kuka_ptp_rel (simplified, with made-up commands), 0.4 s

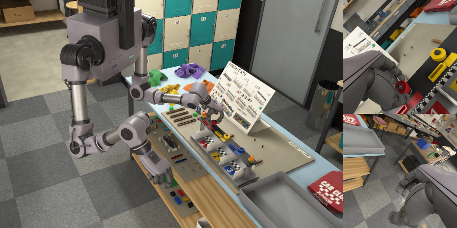R joints 9 18 125 16 -96 10, 481 -330 324, 0 0 -100, 100 0 0, 43, tips 15 18 124, 23 76 125, 5 76 125, -11 40 65, -27 38 59. L joints -5 -6 108 -32 -76 43, 423 318 175, -1 2 -100, -71 -71 -1, 25, tips 15 -27 124, 22 -66 125, 5 -67 125, -12 -43 55, -28 -40 51. Torso joints 783. Base. Camera 918 -1062 1203, -40 72 -57, 86 51 4

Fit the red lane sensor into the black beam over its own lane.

R: GRIP(42.3)
L: PTP_REL {A1 -0.45, A2 0.26, A3 -1.97, A4 -0.10, A5 2.03, A6 1.36}
L: GRIP(9.9)
L: SET_thumb({thumb_x -0.5, thumb_y -2.1, thumb_z -0.1})
L: SET_index({index_x -0.5, index_y 0.3, index_z -0.2})
